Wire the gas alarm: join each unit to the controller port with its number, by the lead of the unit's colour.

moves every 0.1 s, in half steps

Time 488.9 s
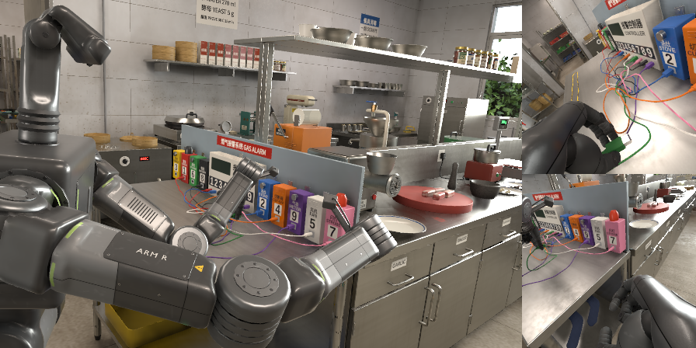C513 R535598469443574535552500585013t517527606i517567608m506543574r490540566l478539559e498568372 L483603572503598520554516417011t514466624i523440625m506440624r490457555l478458550e458598480

B483570501
B483572501
B482573501
B481573501
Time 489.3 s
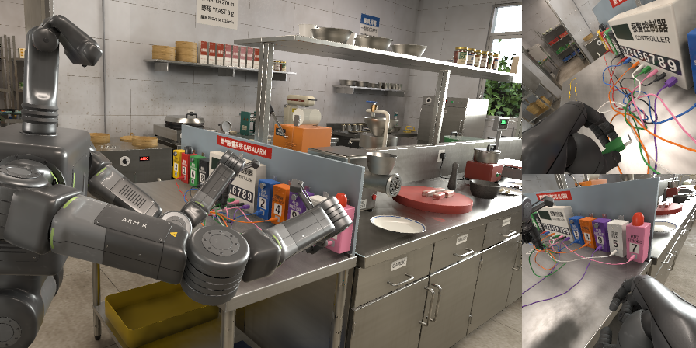C513 R522598494443574534552500586013t517527606i517567608m506543574r490540566l478539559e485568400 L470603597503598520554516418011t514466624i523440625m506440624r490457555l478458550e444598507

B481574501
B481575500
B482574500
B482573501
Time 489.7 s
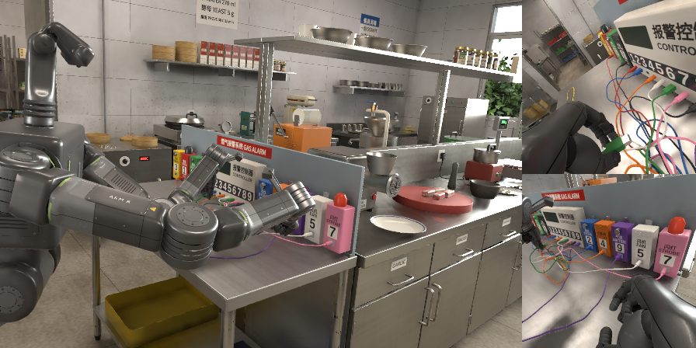C513 R507598522443574534552500586013t517527606i517567608m506543574r490540566l478539559e470568427 L455603625503598520555515418011t514466624i523440625m506440624r490457555l478458550e429598535

B482573501
Lt502473489 B483569501
B484566501
B484564501
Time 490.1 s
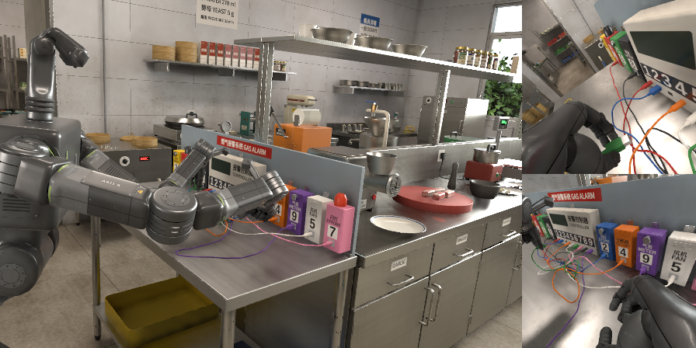C513 R491598552442574534551500586013t517527606i517567608m506543574r490540566l478539559e456568454 L439603655503598520555515418011t514466624i523440625m506440624r490457555l478458550e415598562

B485561500
B486557500
B487553501
B487549501
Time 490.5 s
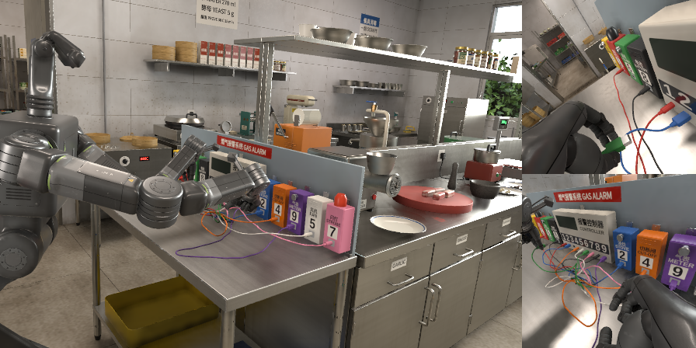C513 R480598573442574534551500586013t517527606i517567608m506543574r490540566l478539559e444568476 L427604676503598520555515418011t514466624i523440625m506440624r490457555l478458550e403598584

B489544500
B490539500
B492533500
B493528501
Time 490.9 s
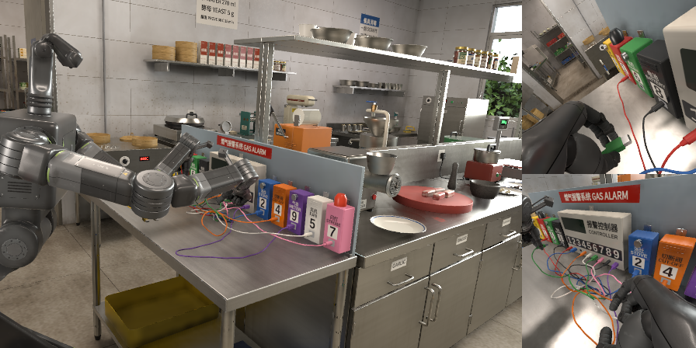C513 R473598586442574534551500586013t517527606i517567608m506543574r490540566l478539559e436568492 L420604689503598520555515418011t514466624i523440625m506440624r490457555l478458550e395598599

B495522500
B496517500
B497511500
hold
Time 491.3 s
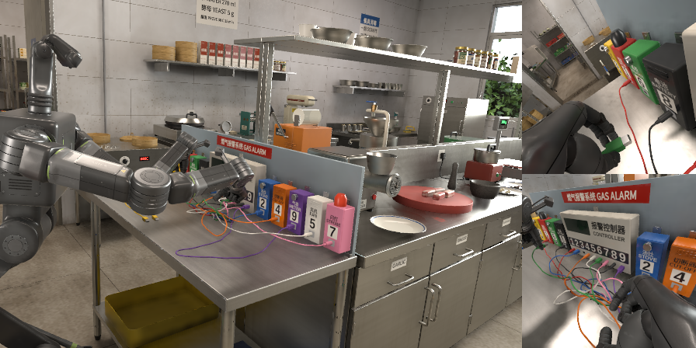C513 R469598593442574534551500586013t517527606i517567608m506543574r490540566l478539559e433568499 L416604696503598520555515418011t514466624i523440625m506440624r490457555l478458550e392598606

hold
hold
hold
hold
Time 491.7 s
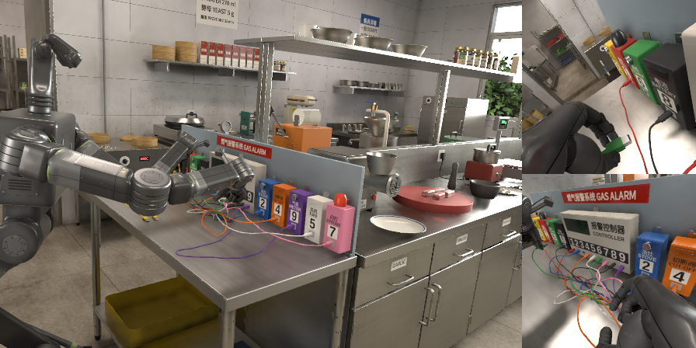C513 R470598593442574534551500586013t517527606i517567608m506543574r490540566l478539559e432568499 L416603695503598520555516418011t514466624i523440625m506440624r490457555l478458550e391598606

hold
L489504514500498500500e493512520
L480512530e482524539
L469520547501496498500e470536562
